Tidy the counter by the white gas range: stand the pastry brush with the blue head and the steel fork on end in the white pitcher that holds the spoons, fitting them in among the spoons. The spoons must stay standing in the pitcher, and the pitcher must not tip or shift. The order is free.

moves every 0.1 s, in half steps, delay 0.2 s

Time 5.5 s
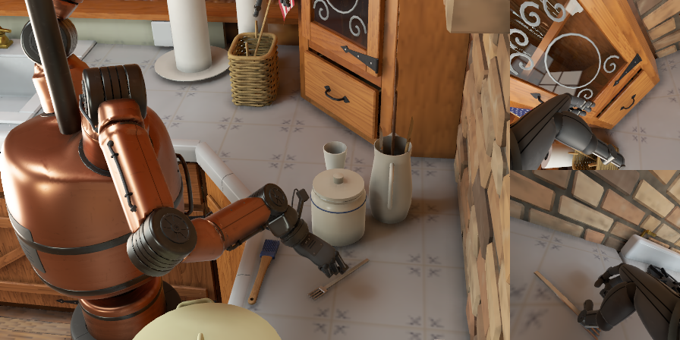C535 R523762529528592526570498429016t514520590i514560592m505536562r491533555e445696479 L499672680501600500417501444081t513510603i518411604m503411605r489410602e411592646

R498514500
hold
hold
hold
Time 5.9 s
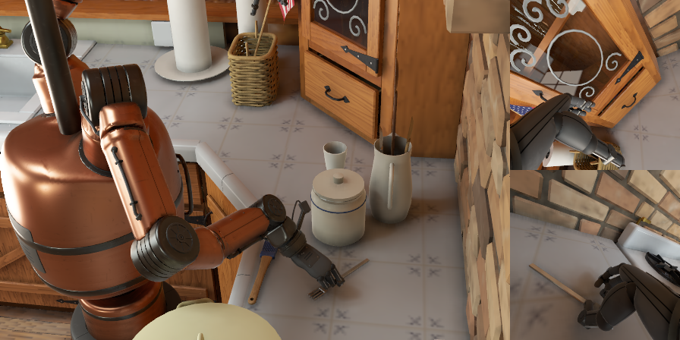C535 R522770530533591523562497422016t514520590i514560592m505536562r491533555e445702483 L498672682501600500417501444081t513510603i518411604m503411605r489410602e410592647

hold
hold
R502498500
hold
R500498498
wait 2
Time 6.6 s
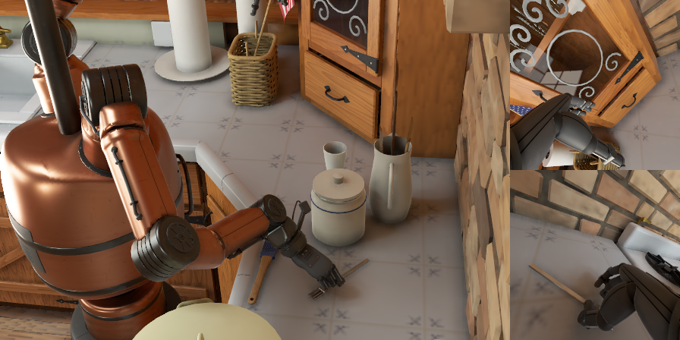C535 R523770530533591523562497422016t514520590i514560592m505536562r491533555e445702483 L498672682501600500417501444081t513510603i518411604m503411605r489410602e410592647

hold
R502504502
R504508502
R504510500
R502510500
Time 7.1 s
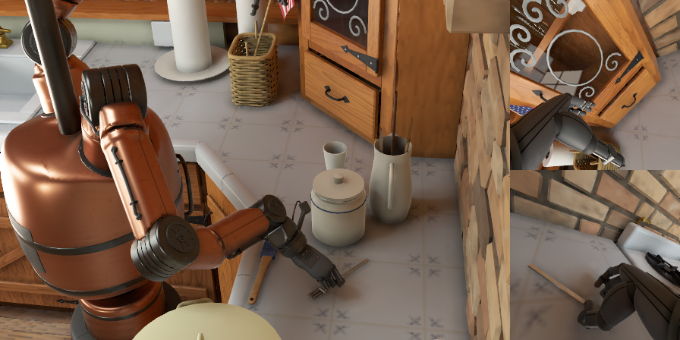C535 R523771530533591523562497422016t514520590i514560592m505536562r491533555e445702483 L498672682501600500417501444081t513510603i518411604m503411605r489410602e410592647

R502510500
R504510500
R504510500
R504510502502502500500
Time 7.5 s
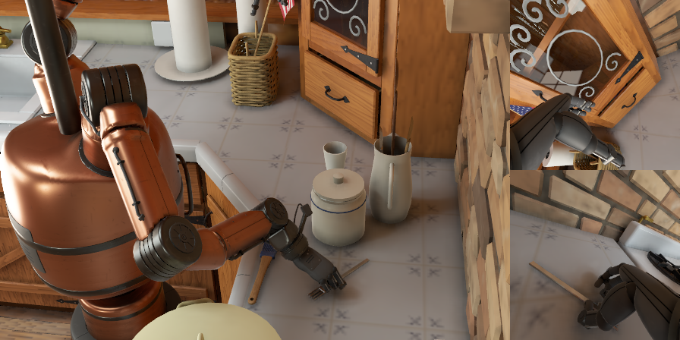C535 R524773530533591523562497422016t514520590i514560592m505536562r491533555e446703484 L498672682501600500417501444081t513510603i518411604m503411605r489410602e410592647

R504510502
R504510500
R502510500
R502510502
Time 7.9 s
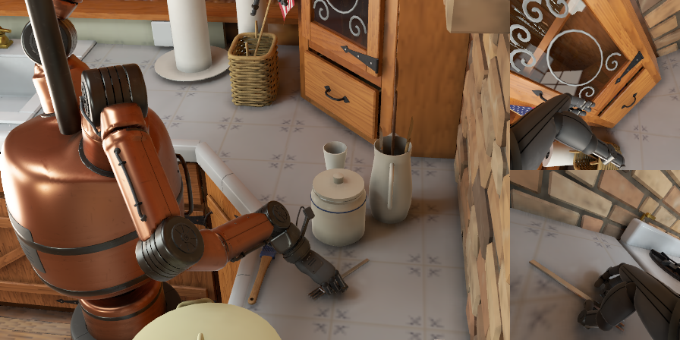C535 R525775530533591524562498421016t514520590i514560592m505536562r491533555e446704485 L498672682501600500417501444081t513510603i518411604m503411605r489410602e410592647

R500500500
hold
hold
hold
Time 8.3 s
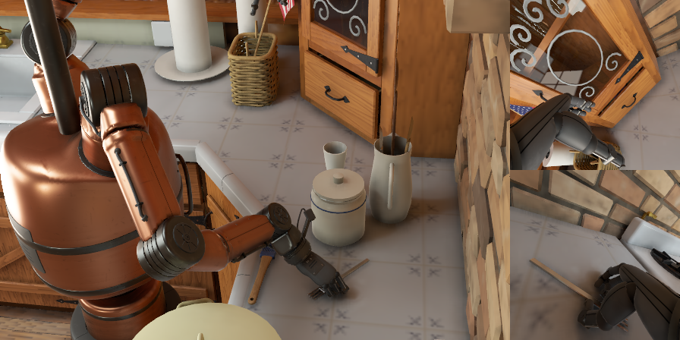C535 R525776530533591524562498421015t514520590i514559592m505536562r491533555e447705485 L497672682501600500417501444081t513510603i518411604m503411605r489410602e410592647

hold
hold
R496496500
R492494500
R488498499
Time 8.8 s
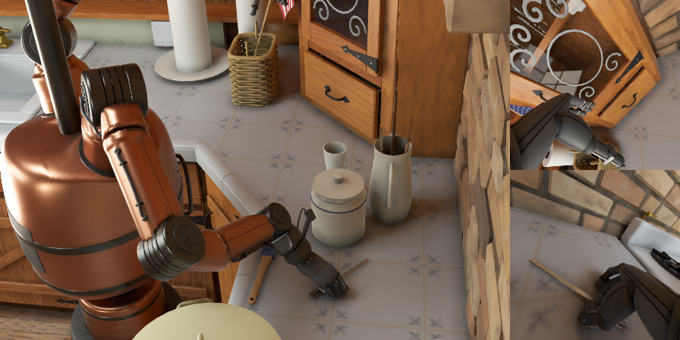C535 R525776530533591524562498421016t514520590i514559592m505536562r491533555e447704485 L498672682501600500417501444081t513510603i518411604m503411605r489410602e410592647

R486502499
hold
R498500500
R500500500
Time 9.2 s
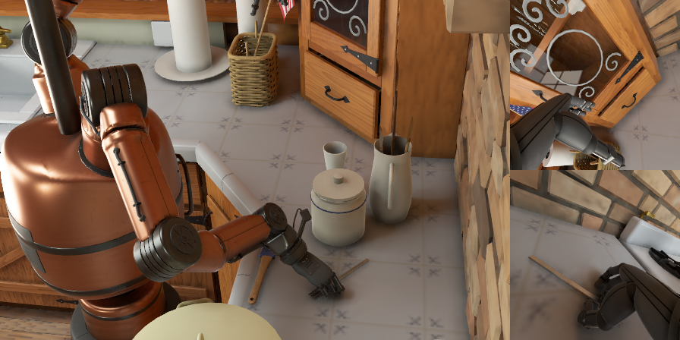C535 R522776530533591524562498421016t514520590i514559592m505536562r491533555e445704484 L498672682501600500417501444081t513510603i518411604m503411605r489410602e410592647

hold
Rt500505500i500495500
hold
Ri501495500
Ri501495500
Ri501495500
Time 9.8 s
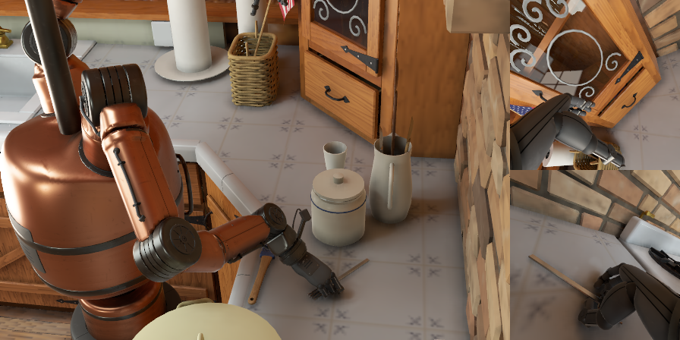C535 R522776530533591524562498421011t514523590i514556592m505536562r491533555e445704485 L498672682501600500417501444081t513510603i518411604m503411605r489410602e410592647

Rt500501500i500495500
Rt500502500i500495500
Rt500503500i500495500
Rt501503500i501495500
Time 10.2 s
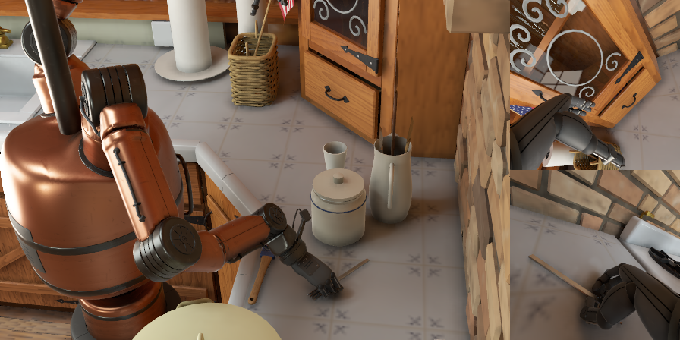C535 R523776530533591524562498421006t514525590i515551592m505536562r491533555e445704485 L498672682501600500417501444081t513510603i518411604m503411605r489410602e410592647

Rt501503500i501495500
Rt500504500i500496499
R500500500t500500499i500499499
R500504500t500503498i500497497m500501499r500500499
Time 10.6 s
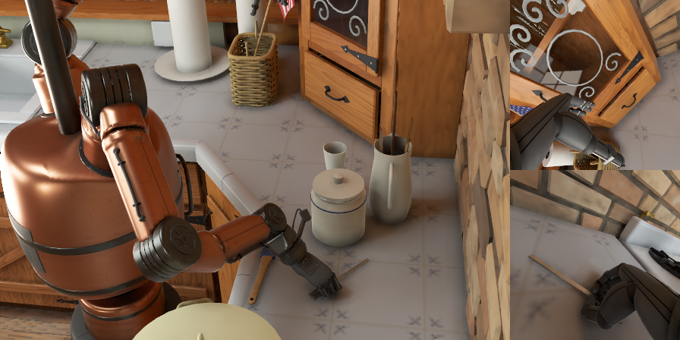C535 R523776530533591524562498421000t515528591i516545592m505536562r491533555e445704484 L498672682501600500417501444081t513510603i518411604m503411605r489410602e410592647

Ri501496497m500500497r500500497
Rt501505498i501495498
Rm500500497
R498504500m500500497r500500498
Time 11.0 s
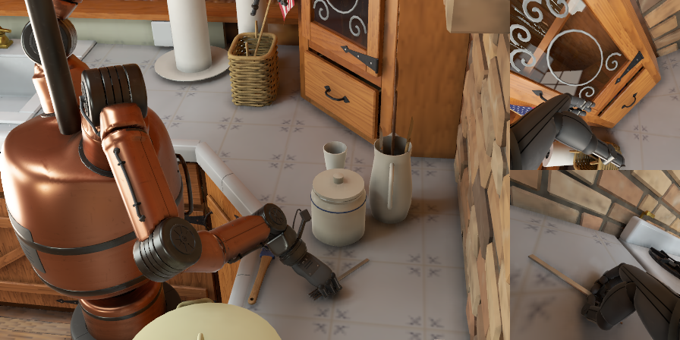C535 R523776530533591524562498421000t515528590i516545591m505536559r491533553e445704485 L498672682501600500417501444081t513510603i518411604m503411605r489410602e410592647

Rr500500498
Rt500505498m500500497r500500498
hold
Rm500500497r500501498
hold
R500506502
Rm500501499r500501498
hold
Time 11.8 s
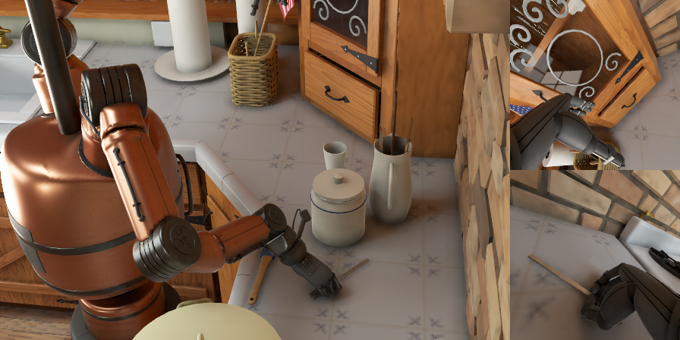C535 R523776530534591524562498421000t515528590i516545592m505536554r491534549e445704485 L498672682501600500417501444081t513510603i518411604m503411605r489410602e410592647

R500498500
R500488500498498502500
R500474500496496504500r500501500
R502446502494494508500t500503499i500497498m500500501
R504420502489492513500m500500502r500500502e531448480
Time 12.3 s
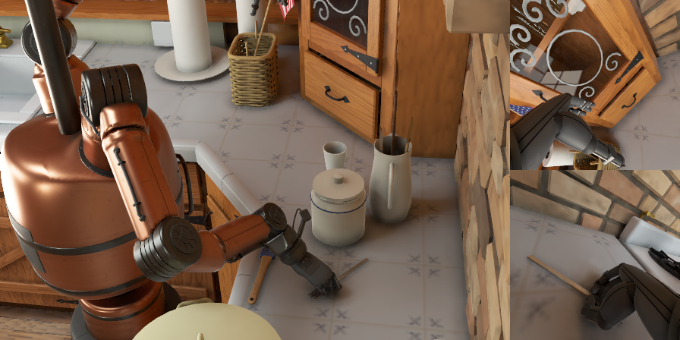C535 R523775530532592523562497422001t515528590i516545592m505537553r491535547e447702484 L498672682501600500417501444081t513510603i518411604m503411605r489410602e410592647

R504406504483488519500m500500503e543436482
R504404504479484523500r500499503e551424485
R506408504479480523500e551420489
R506414506481476521500t501504498r500500501e546420495
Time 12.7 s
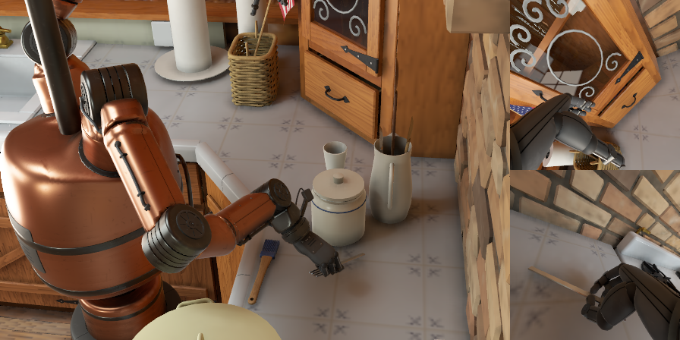C535 R523760530523596517567497426001t514528590i516545592m505537555r491536549e452693480 L498672682501600500417501444081t513510603i518411604m503411605r489410602e410592647

R506420506479474519500r500500499e540426498
R506424506479474517500t500503499r500500499e536430504
R508430508479474515500r500499500e532434506
R508436508479472515500r500500501
